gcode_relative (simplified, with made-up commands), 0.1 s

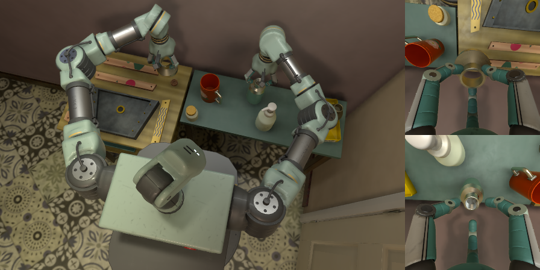R 579 -184 185, 0 0 -100, 49 87 0, 53, tips 0 -35 147, 31 18 146, -30 18 147. L 556 182 221, 0 0 -100, -54 84 0, 39, tips 0 27 145, 24 -13 145, -24 -14 145. Base. Camera -32 -98 1238, 30 8 -95, 20 -98 -1

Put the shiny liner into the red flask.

T1 G91 G1 X-0.2 Y-0.4 Z-1.9 A0.0 B0.0 C0.0 S53.7
T2 G91 G1 X0.0 Y0.0 Z0.0 A0.0 B0.0 C0.0 S24.0
